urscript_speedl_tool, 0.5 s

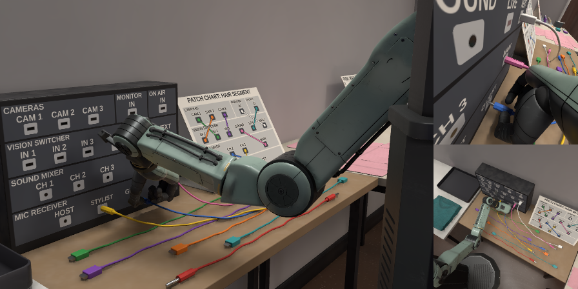R -177 393 1067, -30 93 23, 61 0 79, 8, tips 22 37 129, 24 76 131, 8 52 88, -13 49 79. Base. Camera 1205, 0 22 98, 100 0 0

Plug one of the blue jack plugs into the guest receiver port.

speedl(in_tool([-0.048, -0.004, -0.007, 0.00, 0.00, 0.00]), a=5)
rq_move(249)
set_thumb([0.000, 0.006, 0.000])
set_index([0.002, -0.010, 0.000])
set_middle([0.000, 0.000, 0.000])
set_ring([0.000, 0.000, 0.000])
set_base([0.000, 0.000, 0.000])
